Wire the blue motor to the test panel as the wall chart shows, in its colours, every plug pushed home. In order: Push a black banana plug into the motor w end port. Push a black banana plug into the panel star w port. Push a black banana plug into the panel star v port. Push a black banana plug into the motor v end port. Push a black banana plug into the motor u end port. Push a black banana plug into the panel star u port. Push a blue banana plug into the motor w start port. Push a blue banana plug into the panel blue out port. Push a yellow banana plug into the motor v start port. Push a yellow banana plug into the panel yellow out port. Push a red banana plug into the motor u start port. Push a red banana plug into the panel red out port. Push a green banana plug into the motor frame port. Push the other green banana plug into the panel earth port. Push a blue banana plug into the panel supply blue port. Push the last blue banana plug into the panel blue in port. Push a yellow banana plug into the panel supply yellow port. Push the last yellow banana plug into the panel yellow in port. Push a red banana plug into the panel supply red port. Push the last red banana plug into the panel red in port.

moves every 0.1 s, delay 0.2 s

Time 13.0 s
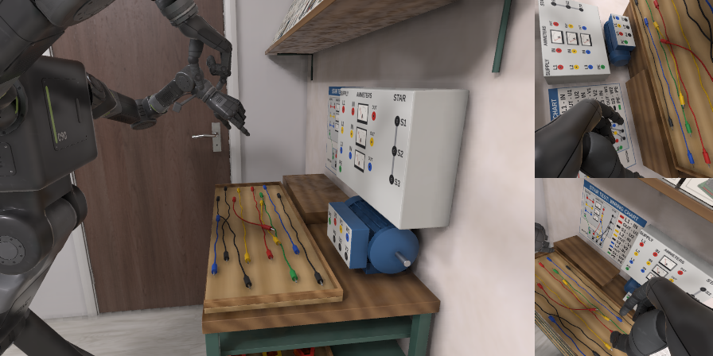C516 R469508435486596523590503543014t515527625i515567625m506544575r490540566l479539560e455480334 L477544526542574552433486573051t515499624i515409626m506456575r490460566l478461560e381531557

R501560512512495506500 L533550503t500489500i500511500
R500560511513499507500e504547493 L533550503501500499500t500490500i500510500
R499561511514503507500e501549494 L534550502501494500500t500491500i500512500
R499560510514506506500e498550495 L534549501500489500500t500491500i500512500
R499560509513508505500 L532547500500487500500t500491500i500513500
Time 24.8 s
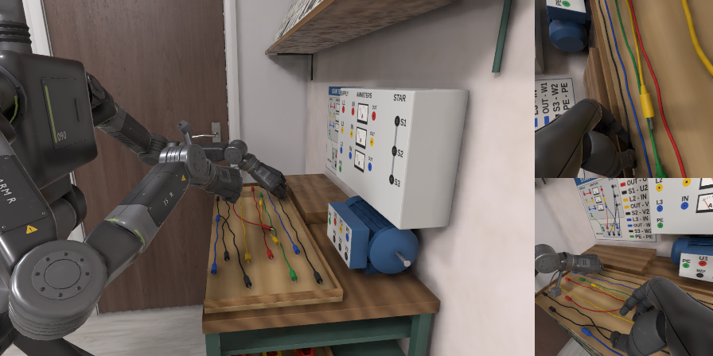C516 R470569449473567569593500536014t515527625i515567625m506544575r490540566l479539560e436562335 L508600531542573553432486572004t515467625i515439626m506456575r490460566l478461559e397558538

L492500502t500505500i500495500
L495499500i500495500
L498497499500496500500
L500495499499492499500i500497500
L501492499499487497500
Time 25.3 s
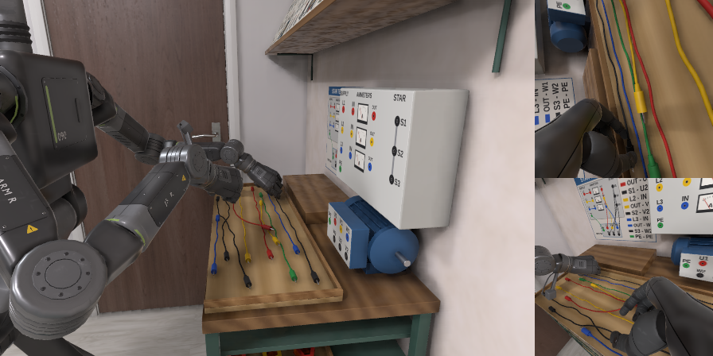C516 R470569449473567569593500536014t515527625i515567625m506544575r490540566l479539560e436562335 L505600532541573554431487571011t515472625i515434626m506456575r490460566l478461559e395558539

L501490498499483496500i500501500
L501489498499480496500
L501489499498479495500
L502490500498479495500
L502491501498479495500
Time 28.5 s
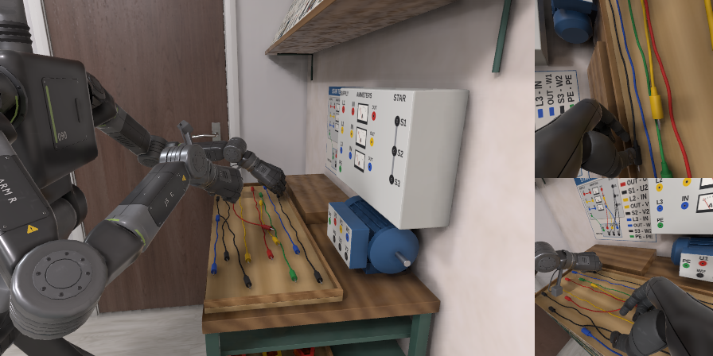C516 R470569449473567569593500536014t515527625i515567625m506544575r490540566l479539560e436562335 L508598531540573555429486570003t515466624i516440625m506456575r490460566l479461560e398559537

L499506500
L496503501
L493502502
L491501503
L491501503t500503500i499497500
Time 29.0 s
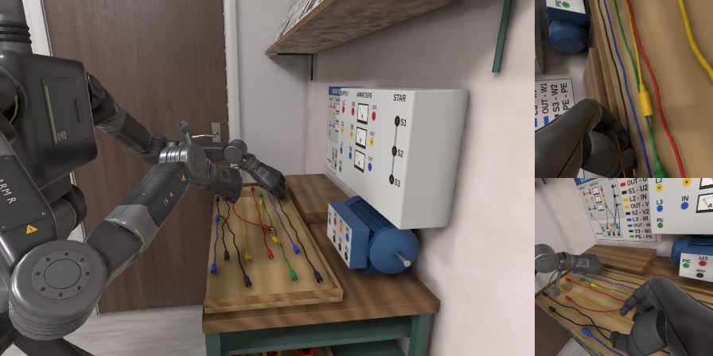C516 R470569449473567569593500536014t515527625i515567625m506544575r490540566l479539560e436562335 L508600531542573553433486573004t515467624i515439625m506456575r490460566l479461560e397558538

L493500502t500505500i500495500
L496499500500499500500i500496500
L498497499500496500500i500497499
L499495498499493499500i500498500
L500492498499487497500i500499500
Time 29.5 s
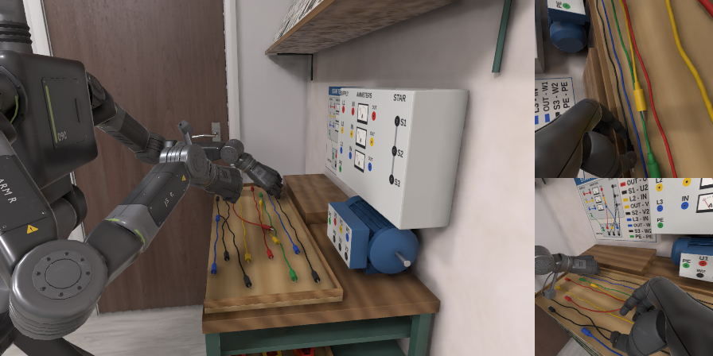C516 R470569449473567569593500536014t515527625i515567625m506544575r490540566l479539560e436562335 L505600532541573554431486571011t515471624i515434625m506456575r490460566l479461560e395558539

L501490499499483496500i500501500
L501489498498480495500
L502489499498479495500
L502490500498479495500
L502491501499479495500
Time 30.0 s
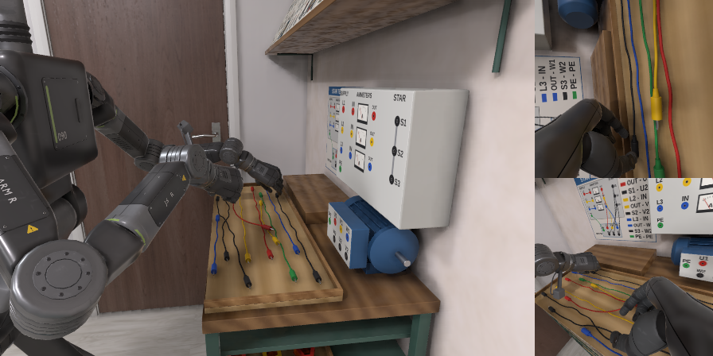C516 R470569449473567569593500536014t515527625i515567625m506544574r490540566l479539560e436562335 L505596532530573561413494549011t515472624i515434625m506456575r490460566l479461560e396565532

L502492502499479495500
L503492503499479495500
L504495504498479496500
L503498504498480496500
L502499502499485496500
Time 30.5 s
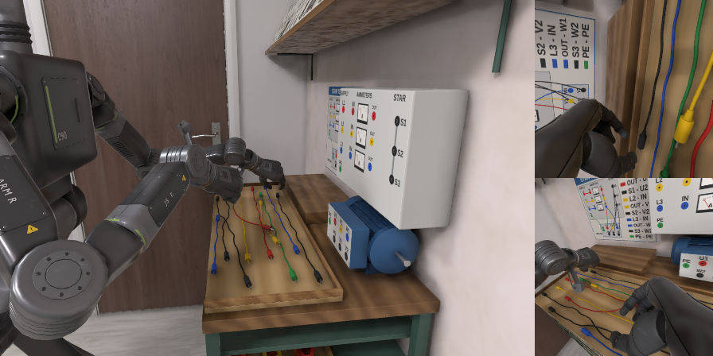C516 R470569449473567569593500536014t515527625i515567625m506544575r490540566l479539560e436562335 L506593534512574567401502515011t515472624i515434625m506456575r490460566l479461560e402571521

L501499501500489497500
hold
hold
hold
L499500498501505501500t500496500i500503500
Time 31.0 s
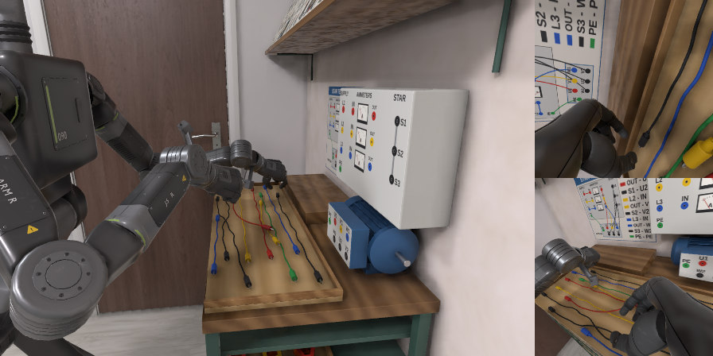C516 R470569449473567569593500536014t515527625i515567625m506544575r490540566l479539560e436562335 L507593535503574567400506498011t515472624i515434625m506456575r490460566l479461560e406572516

L499501498501510502500
L499502497501515504500i500504500
L499503497502518504500t500500501i500502500
L498503496502520504500t500497499i500503499m500500499r500500499l500500499
L498503497502521504500t500499500i500501500
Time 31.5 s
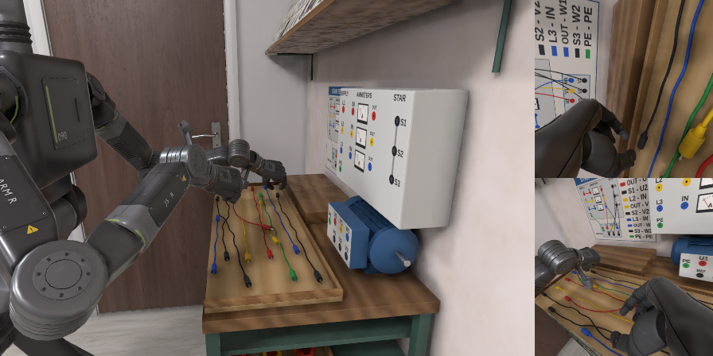C516 R470569449473567569593500536014t515527625i515567625m506544574r490540566l479539560e436562335 L507594534512573567401501517006t515468624i516438625m506456575r490460566l479461560e402571521

L499502497502521505500t500497499i500501500
L499503497502520505500t501495499i501505499m500500498r500500499l501500499
L500502497501520505500t500500501i500500501m500500501r500500501l501500500
L499503497501520504500t500499500i500501500m500500501r500500501
L499502497501520504500t500495499i500505499m500500499r500500499l500500499
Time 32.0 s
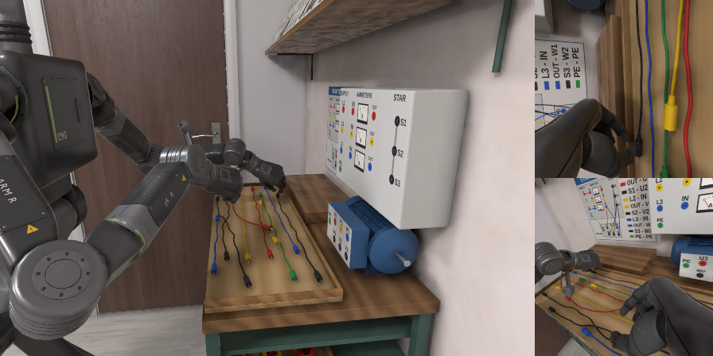C516 R470569449473567569593500536014t515527625i515567625m506544574r490540566l479539560e436562335 L508596532530573562414492550000t516464624i516441625m506456573r490460565l479461559e398564531

L499503497502519504500t500502500i500499500m500500501r500499500l500500501
L500504498501515503500m500500501r500500501l500500501
L500506499501509502500r500500501
L500507499500505501500
L500506499500502501500
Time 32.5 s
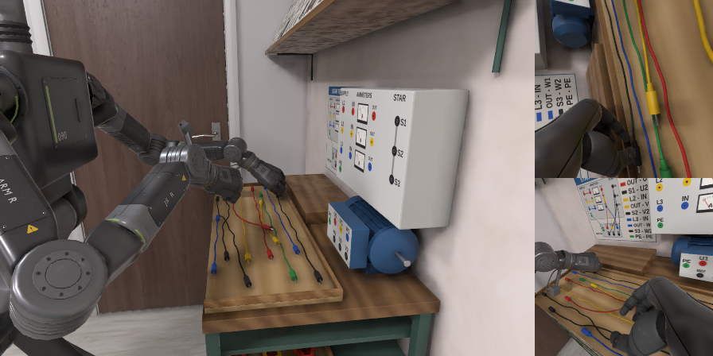C516 R470569449473567569593500536014t515527625i515567625m506544574r490540566l479539560e436562335 L508599531541573554431486571003t515466624i516440625m507456575r490460566l479461560e397558538

L497504500
L493502502
L491502503
L491501503t501503500i500497500
L493501502t500505500i499496500
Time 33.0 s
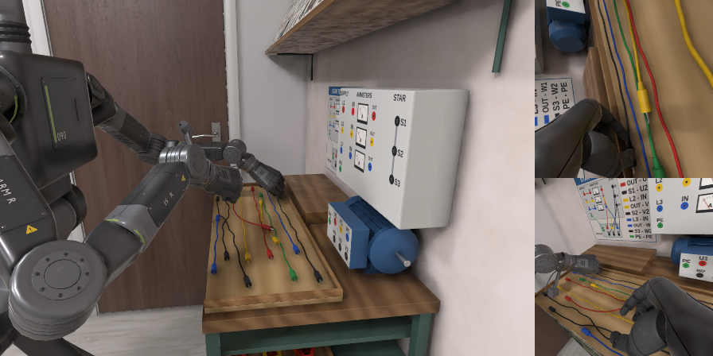C516 R470569449473567569593500536014t515527625i515567625m506544574r490540566l479539560e436562335 L507600532542573553433486573005t515467624i515438626m507456575r490460566l479461560e396557539

L495500501i500496499
L498497499500496500500
L499495499499492499500i500499500
L501491498499487497500i500500501
L501490499499483496500i500501500
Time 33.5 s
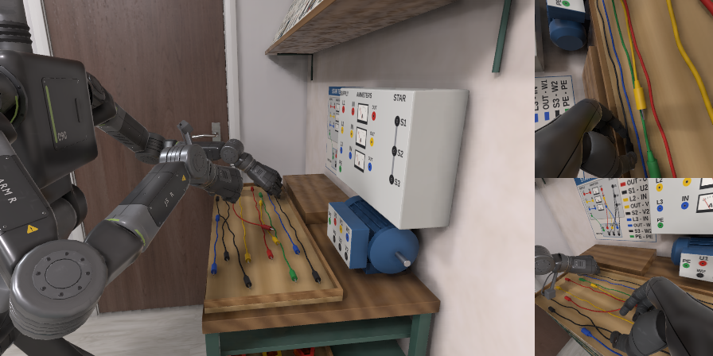C516 R470569449473567569593500536014t515527625i515567625m506544575r490540566l479539560e436562335 L505600533540574555429487569012t515472624i515433625m507456575r490460566l479461560e395558539

L501489498498480495500i500502500
L501490500498479495500
L501490500498479495500
L502491501499479495500
L503491502499479495500
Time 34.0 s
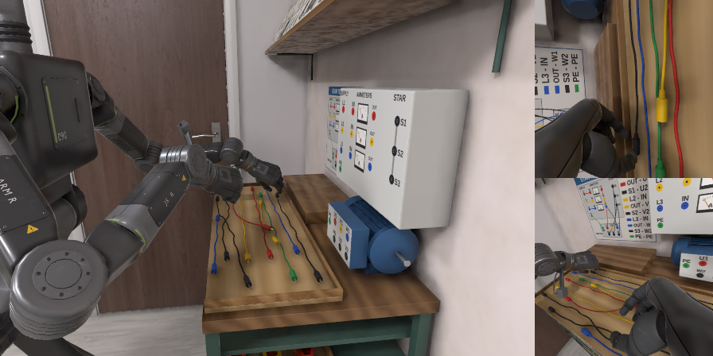C516 R470569449473567569593500536014t515527625i515567625m506544575r490540566l479539560e436562335 L505595533526573563410495543011t515472624i515434625m507456575r490460566l479461560e397566531

L503492503499479495500
L503495503498479496500
L503498504498481496500
L503499503499484496500
L501500501500489497500
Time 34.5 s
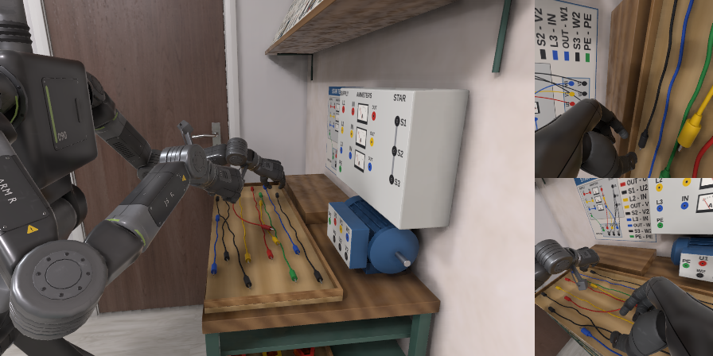C516 R470569449473567569593500536014t515527625i515567625m506544575r490540566l479539560e436562335 L506593535508574566400504509011t515472624i515435625m507456575r490460566l479461560e403571520

L500499500500494499500
hold
hold
hold
L501506499t500499500i500502500
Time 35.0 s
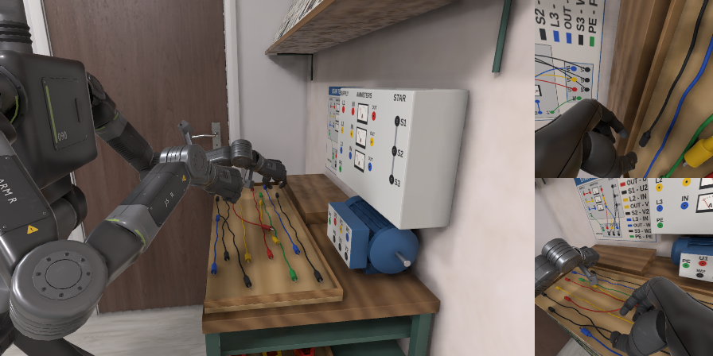C516 R470569449473567569593500536014t515527625i515567625m506544574r490540566l479539560e436562335 L507593536503574567400506498011t515472624i515435625m507456575r490460566l479461560e406572517

L502513500500501500500t501494499i501507499m500500498r500500498l500500498
L502517501t500499500i500502500m499500500r500500499l500500499
L501516501500501499500i500499500r500500501l501500500
L500513500m500500501r500500501l500500501
L499508499l500500501
